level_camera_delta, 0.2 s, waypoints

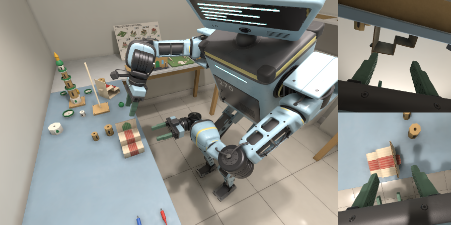R -165 436 537, -33 93 -13, -40 -1 92, 60. L -61 579 527, -91 -1 -41, 41 1 -91, 60. Base. Camera 626, 0 65 76, 100 0 0

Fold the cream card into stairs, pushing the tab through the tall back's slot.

R502498500500500500500 L500501500500500500500 B500500500
